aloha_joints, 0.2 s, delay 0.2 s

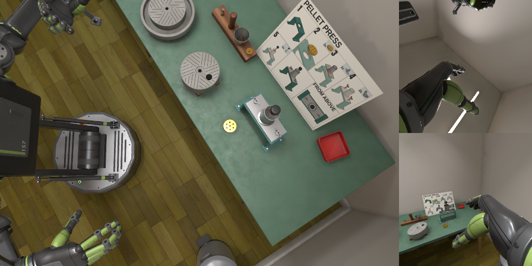R joints 54 65 4 128 -98 80 -113, 409 -248 446, 40 65 -65, 91 -18 38, 96, tips 15 -12 123, 21 106 124, 4 106 125, -13 107 122, -28 104 102. L joints 49 66 -12 124 -5 12 5, 419 208 591, 74 -23 63, 41 90 -16, 96, tips 15 12 123, 21 -106 124, 4 -106 125, -13 -107 122, -28 -104 102. Torso joints 383. Base. Camera 660 -138 1106, 0 14 -99, 100 -2 0
[0.860, 1.152, -0.218, 2.158, -0.092, 0.208, 0.090, 1.00, 0.015, 0.012, 0.123, 0.021, -0.106, 0.124, 0.004, -0.106, 0.125, -0.013, -0.107, 0.122, -0.028, -0.104, 0.102, 0.937, 1.133, 0.062, 2.229, -1.710, 1.394, -1.980, 1.00, 0.015, -0.012, 0.123, 0.021, 0.106, 0.124, 0.004, 0.106, 0.125, -0.013, 0.107, 0.122, -0.028, 0.104, 0.102, 0.383, 0.000, 0.000, 0.000]

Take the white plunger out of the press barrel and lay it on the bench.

[1.083, 1.075, -0.489, 2.124, 0.360, -0.304, 0.595, 1.00, 0.015, 0.012, 0.123, 0.021, -0.106, 0.124, 0.004, -0.106, 0.125, -0.013, -0.107, 0.122, -0.028, -0.104, 0.102, 0.938, 1.134, 0.061, 2.229, -1.709, 1.393, -1.980, 1.00, 0.015, -0.012, 0.123, 0.021, 0.106, 0.124, 0.004, 0.106, 0.125, -0.013, 0.107, 0.122, -0.028, 0.104, 0.102, 0.383, 0.000, 0.000, 0.000]
